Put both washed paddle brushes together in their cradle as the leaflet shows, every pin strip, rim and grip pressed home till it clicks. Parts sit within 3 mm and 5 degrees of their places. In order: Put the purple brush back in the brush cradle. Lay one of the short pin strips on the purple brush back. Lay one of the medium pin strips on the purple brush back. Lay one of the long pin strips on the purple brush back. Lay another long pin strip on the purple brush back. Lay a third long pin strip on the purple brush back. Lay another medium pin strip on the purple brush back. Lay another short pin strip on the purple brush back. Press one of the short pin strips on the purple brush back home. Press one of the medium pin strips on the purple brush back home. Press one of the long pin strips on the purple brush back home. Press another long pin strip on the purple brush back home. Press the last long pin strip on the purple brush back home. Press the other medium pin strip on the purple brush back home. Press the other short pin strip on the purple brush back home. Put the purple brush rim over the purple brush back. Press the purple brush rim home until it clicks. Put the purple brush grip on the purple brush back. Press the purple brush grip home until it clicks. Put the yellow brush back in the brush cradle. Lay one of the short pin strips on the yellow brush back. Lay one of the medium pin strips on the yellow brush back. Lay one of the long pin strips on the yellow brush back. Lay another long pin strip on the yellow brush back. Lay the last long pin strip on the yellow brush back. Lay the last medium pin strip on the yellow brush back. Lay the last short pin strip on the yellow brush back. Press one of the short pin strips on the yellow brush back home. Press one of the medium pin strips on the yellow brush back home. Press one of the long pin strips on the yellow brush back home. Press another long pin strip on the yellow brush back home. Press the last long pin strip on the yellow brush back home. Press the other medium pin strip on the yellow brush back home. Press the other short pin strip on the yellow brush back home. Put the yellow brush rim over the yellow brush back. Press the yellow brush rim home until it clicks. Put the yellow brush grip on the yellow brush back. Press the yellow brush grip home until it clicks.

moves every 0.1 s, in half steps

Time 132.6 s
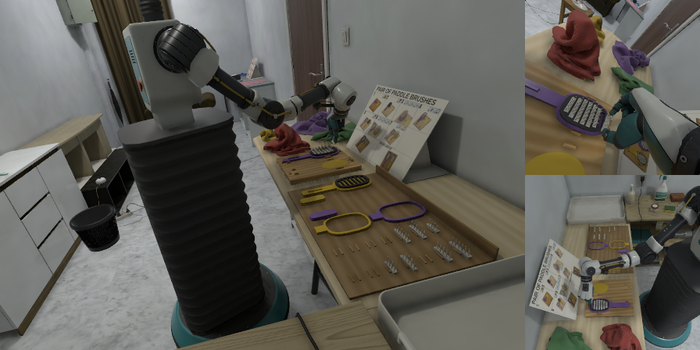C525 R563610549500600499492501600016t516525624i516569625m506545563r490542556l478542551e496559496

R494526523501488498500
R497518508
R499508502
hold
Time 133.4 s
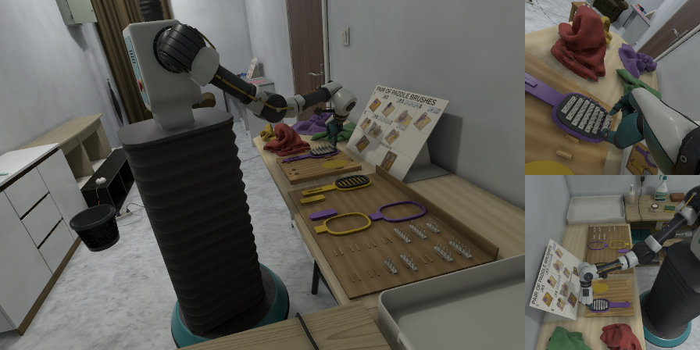C525 R562616554501600501483500599016t516525624i516569625m506545563r490542556l478542551e498556498

R498506499
R498504499501498498500
R497502500
R496504499
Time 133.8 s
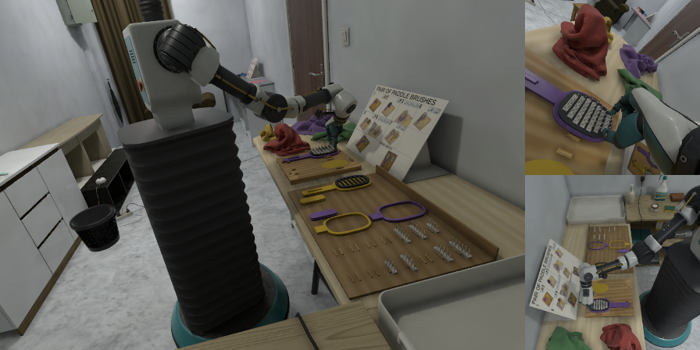C525 R562618553501600501482499598016t516525624i516569625m506545563r490542556l478542551e499556497

R497504500
R497506500
hold
hold
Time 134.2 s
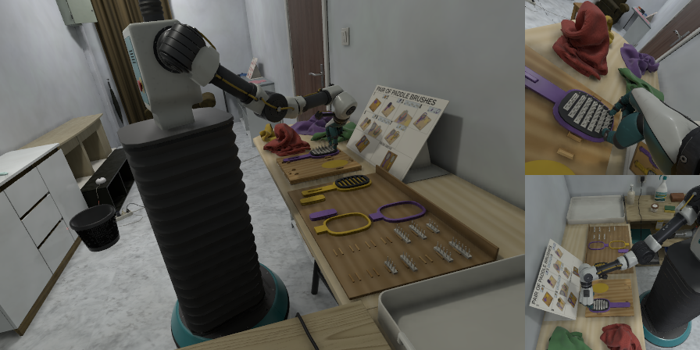C525 R562619553501600501482499598016t516525624i516569625m506545563r490542556l478542551e499555497

hold
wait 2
R498498499
hold
hold
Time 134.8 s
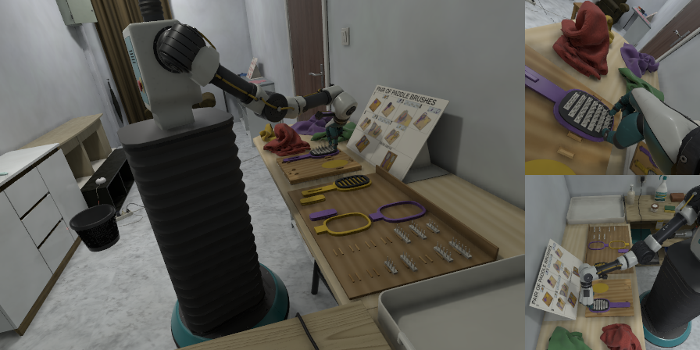C525 R562619553501600501482499598016t516525624i516569625m506545563r490542556l478542551e499555497

R496496499
hold
hold
R497498500t501507499i501492499
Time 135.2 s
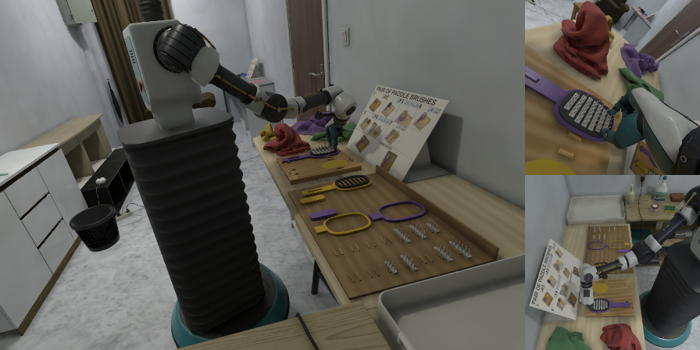C525 R562619553501600501482499598016t516525624i516569625m506545563r490542556l478542551e499555497

R497500500t500499500i500499500
Rt500498500i500502500
Rt500496500i500504500
Rt500494500i500506500m500499503r500499502l500499501
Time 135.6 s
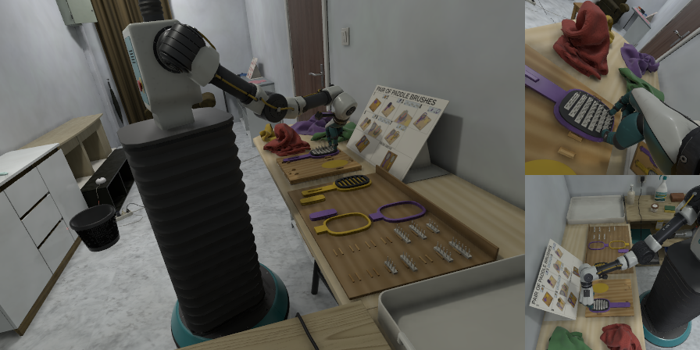C525 R562619553501600501482499598020t515523624i516571626m506545563r490542556l478542551e499555497

Rt500495500m500500506l501498505
Ri500502500m500498507r500499506l500499504
R497488500t500499500m500500506r500499504l501498504
R497476500m500500505l500499504
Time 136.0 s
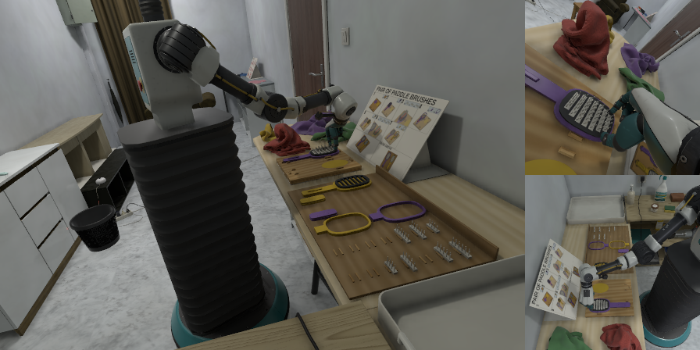C525 R562619553501600501482499598026t515518624i516576626m506543570r490540561l478540555e499556497

R494468501t500513500i500488500m500501504r500500505l501499505
R487470501t500512500i500487500
R475478497t500512500i500486500
R460486494499500502500t500504500
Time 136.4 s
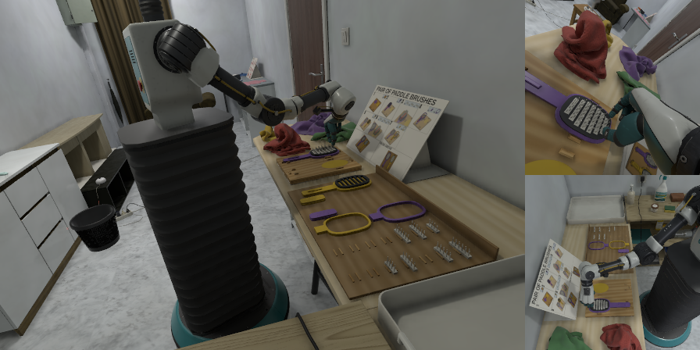C525 R560614553501600501482499598009t515529624i516563626m506544574r490540566l479539560e496559496

R451490493t499503500
R449494493t499504500
R451498493t500505499i501494498r500500499l500500499
R451498493t500503500i500499500r500499500
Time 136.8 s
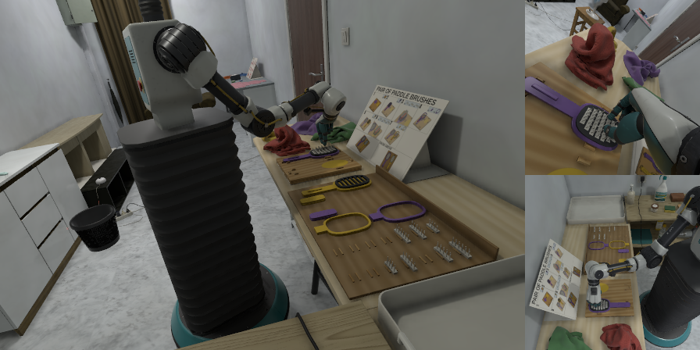C525 R551613551501600501482499598002t515534624i516558626m506544574r490540566l479539560e486567495

R451500493i500501500r499500500
R456502493497498500500r500500501
R463504496
R477504498
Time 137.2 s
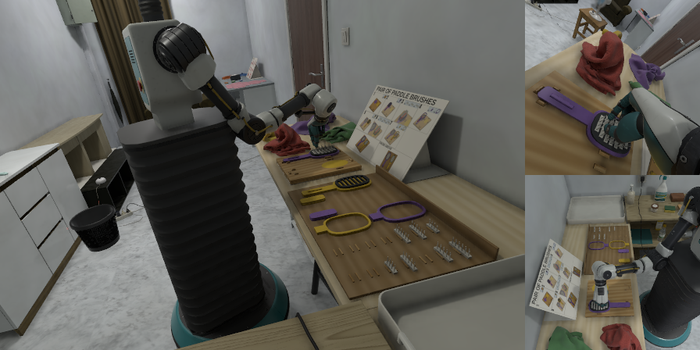C525 R542614550501600500481500598001t515535625i516559626m506544574r490540566l479539559e478571495

R488506499t500498500i499502500
R496508499
R497512500i500501500
R497516500
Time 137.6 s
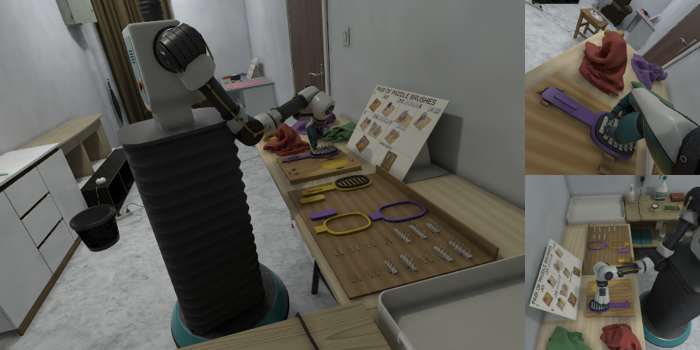C525 R541616549500600500481500598004t515533625i516559625m506544574r490540566l479539559e477572494

R497520500i500501500
R498524499
R498526499t500502500
R498528499i499502501
